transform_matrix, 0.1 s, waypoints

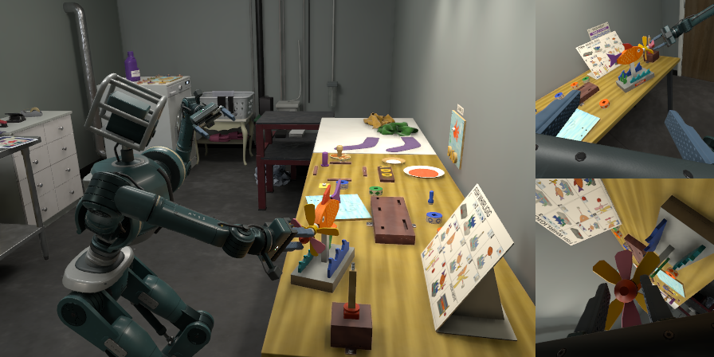R 590 -268 178, 67 68 -29, -54 19 -82, 40. L 253 327 341, 69 -67 -27, -71 -55 -44, 110. Base. Camera 642 -1354 709, -12 94 -32, 99 12 -3
right matrix: 0.501 -0.544 0.673 0.590 -0.710 0.187 0.679 -0.268 -0.495 -0.818 -0.292 0.178; gripper: 0.040
left matrix: -0.144 -0.714 0.686 0.253 -0.495 -0.548 -0.674 0.327 0.857 -0.436 -0.274 0.341; gripper: 0.110
base: 0.000 0.000 0.000

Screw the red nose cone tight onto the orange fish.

right matrix: 0.629 -0.542 0.557 0.591 -0.556 0.187 0.810 -0.266 -0.543 -0.820 -0.184 0.178
base: -0.001 0.000 0.000
